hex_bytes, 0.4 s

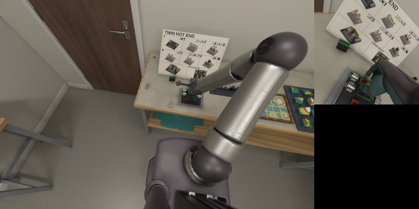R 226 748 511, 2 100 5, 25 -5 97, 9, tips 16 29 125, 15 63 127, 7 44 74, -9 41 66, -21 40 60. Base. Camera 791, 0 88 47, 100 0 0

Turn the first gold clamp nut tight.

800800800800800800FAE74D85F8018A27A8801800800800800800800800800800800800800
